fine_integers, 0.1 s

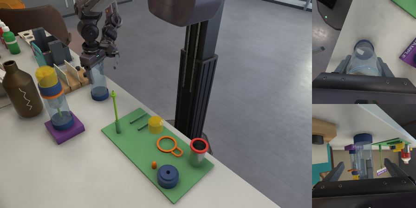R 341 -179 906, 58 74 -34, -79 62 0, 110. L 403 -99 910, 0 0 -100, 86 51 0, 69. Base. Camera 668 717 1454, -44 -62 -65, -82 58 1
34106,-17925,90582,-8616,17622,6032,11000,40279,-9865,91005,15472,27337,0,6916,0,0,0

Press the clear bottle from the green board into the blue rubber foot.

34272,-17974,90542,-8609,17639,6050,11000,40229,-9742,89363,15468,27345,-36,5900,11,8,-1
